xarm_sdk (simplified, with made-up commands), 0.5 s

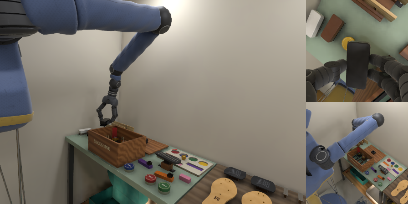R 667 98 151, -9 21 -97, 46 -86 -23, 37, tips 0 -29 176, 15 30 178, -15 30 178. Base. Camera -37 -796 421, 81 58 -11, 58 -81 7
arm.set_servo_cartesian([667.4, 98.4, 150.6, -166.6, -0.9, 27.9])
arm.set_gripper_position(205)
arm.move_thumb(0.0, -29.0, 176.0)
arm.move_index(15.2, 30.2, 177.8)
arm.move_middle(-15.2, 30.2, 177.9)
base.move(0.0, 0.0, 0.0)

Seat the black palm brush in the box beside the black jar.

arm.set_servo_cartesian([593.5, 9.2, 192.0, -162.0, -1.2, 7.9])
arm.set_gripper_position(121)
arm.move_thumb(0.0, -19.9, 173.4)
arm.move_index(15.2, 22.6, 176.0)
arm.move_middle(-15.2, 22.4, 176.1)
base.move(0.0, 0.1, 0.0)
